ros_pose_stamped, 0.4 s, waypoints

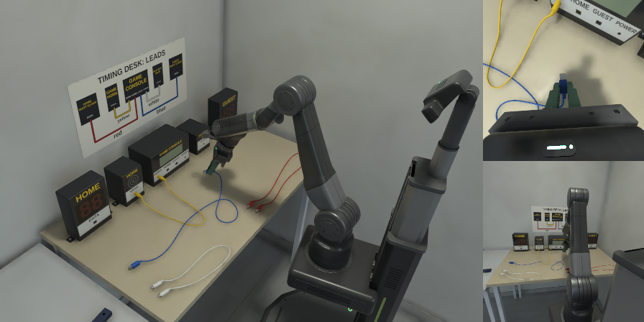R 597 -146 85, 39 17 -91, 39 -92 0, 14. Base. Camera 11 1055 1131, 28 -75 -60, -92 -38 4
pose: {position: {x: 0.5973, y: -0.1462, z: 0.0847}, orientation: {x: -0.957, y: -0.193, z: -0.211, w: 0.045}}
gripper: {position: 0.0140}
base: {forward: 0.0000, left: 0.0000, turn_left: 0.000}

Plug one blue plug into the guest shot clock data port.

pose: {position: {x: 0.5974, y: -0.2949, z: 0.0782}, orientation: {x: -0.974, y: -0.074, z: -0.213, w: 0.020}}
gripper: {position: 0.0049}
